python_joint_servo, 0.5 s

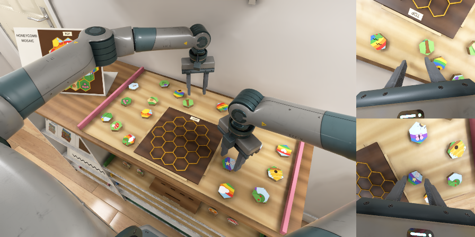R joints 92 44 -106 124 -97 77 -70, 494 -202 50, 0 0 -100, -51 -86 0, 56. L joints 86 9 -94 56 -91 84 -101, 752 51 51, 0 1 -100, -52 85 0, 56. Torso joints 729. Base. Camera 120 -238 674, 55 35 -76, 49 -87 -4
right.servo_j([1.614, 0.777, -1.847, 2.159, -1.690, 1.349, -1.217])
right.gripper.move(0.056)
left.servo_j([1.499, 0.159, -1.646, 0.986, -1.590, 1.459, -1.758])
left.gripper.move(0.056)
torso.move(0.729)
base.move(0.000, 0.000, 0.000)

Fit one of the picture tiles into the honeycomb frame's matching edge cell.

right.servo_j([1.615, 0.775, -1.846, 2.160, -1.689, 1.350, -1.215])
left.servo_j([1.500, 0.218, -1.649, 1.119, -1.599, 1.453, -1.669])
